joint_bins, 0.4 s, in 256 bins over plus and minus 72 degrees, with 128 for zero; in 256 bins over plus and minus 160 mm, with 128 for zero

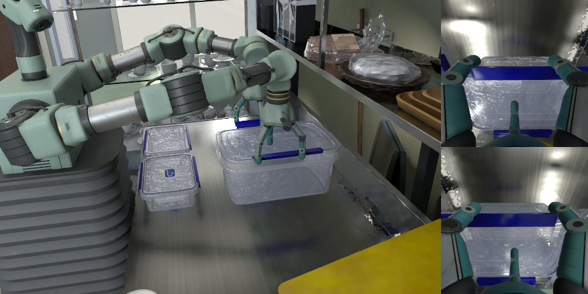R joints 103 8 -106 45 -105 108 29, 649 -103 174, -1 1 -100, -87 49 1, 124, tips 0 -70 147, 61 35 147, -60 35 146. L joints 109 9 -122 50 -86 97 35, 646 118 174, 1 -1 -100, 85 52 0, 124, tips 0 70 147, 61 -35 147, -60 -35 146. Torso joints 361. Base. Camera 384 -1019 645, 10 90 -43, 99 -14 -5

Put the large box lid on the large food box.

125 130 129 128 129 126 127 196 128 127 127 128 128 128 128 128 128 126 124 126 121 128 131 124 196 128 128 128 128 128 128 128 128 128 128 128 128 128
